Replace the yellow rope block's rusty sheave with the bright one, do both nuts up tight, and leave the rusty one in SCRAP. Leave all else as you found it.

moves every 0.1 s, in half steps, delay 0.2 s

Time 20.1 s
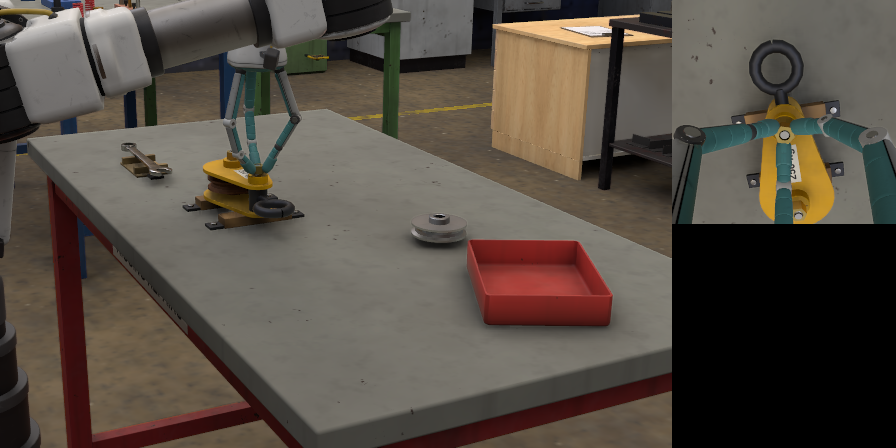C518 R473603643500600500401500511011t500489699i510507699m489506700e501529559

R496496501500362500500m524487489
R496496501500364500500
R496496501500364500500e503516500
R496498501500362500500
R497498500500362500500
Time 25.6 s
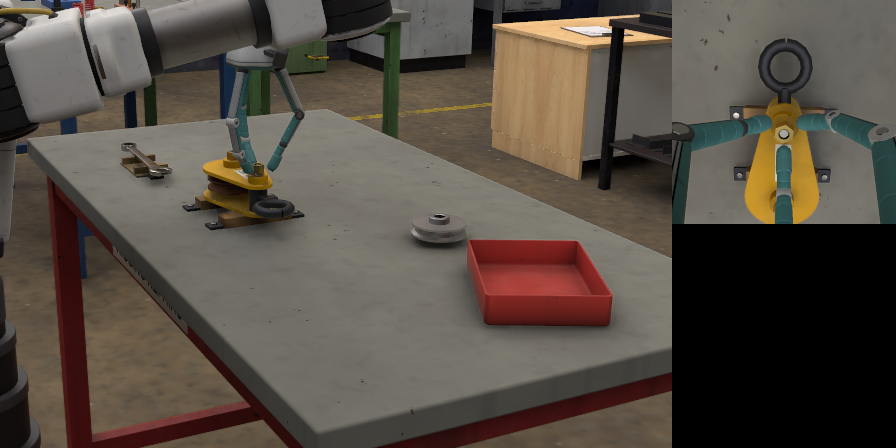C518 R473602643500600500401500514026t500481700i517510700m483510699e501529559

Rt500505500i495497500m504498500
R496498501500486500500t500505500i495497500m504498500
R497498503500422500500t500501500i499500500m504497500
R497500503500380500500t500507497i491495496m508495497
R497500503500364500500t500515494i483489492m517491493
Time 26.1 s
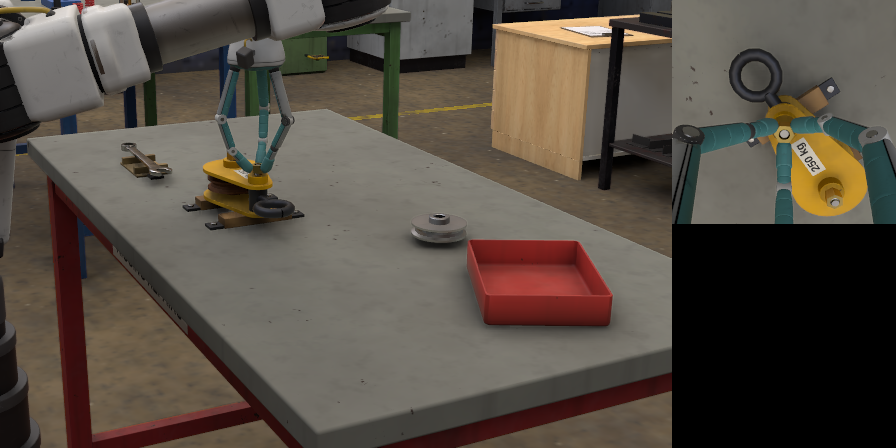C518 R473602643500600500417500556014t500487700i512507701m488507700e500527558

R498498501499360498500t500516494i482488492m518492492
R497498500499358498500t500516494i481487491m519491491
R496498501499358498500t500514495i483488492m517492493
R496498501500358500500t500515494i481487491m519491492
R497498500500358500500t500514495i483488492m517492493
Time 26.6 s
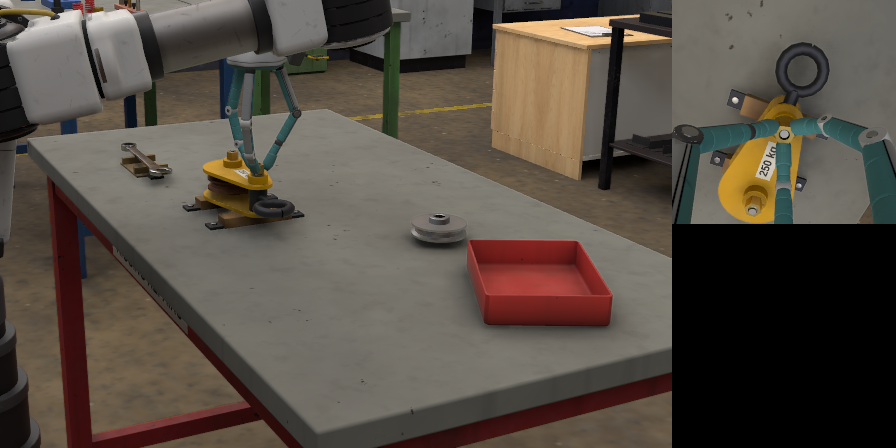C518 R473602643500600500408500460012t500488699i511507699m489506699e501532559

R497498500500358500500t500516494i481487491m519491492e503514497
R497498500500358500500t500517494i479486490m521490491
R497496500500358500500t500519492i477485488m524488489
R497498500500358500500
R497496500500360500500t500519493i477485489
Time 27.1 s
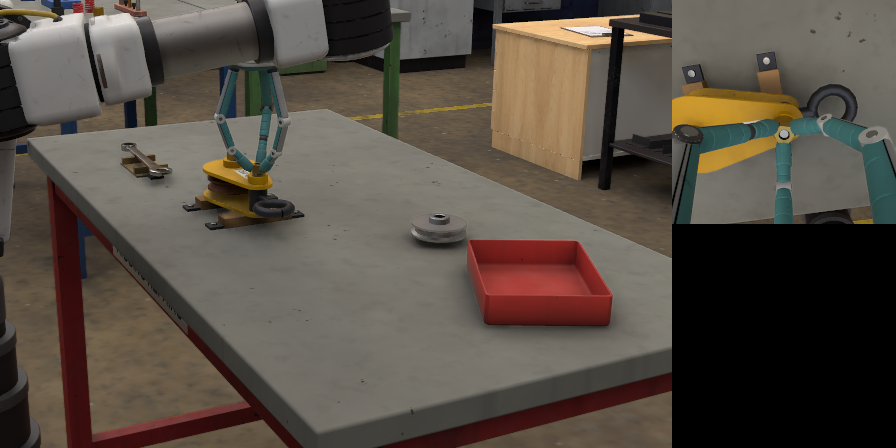C518 R473602643500600500489500401011t500488699i511506699m489506699e502535559

R497496500500360500500
R497496500500358500500
R498496501500358500500t500516494i480486491m521490491
R498496501500358500500t500518494i478485490m522489490
R498498501500358500500t500519493i477484489m523489489
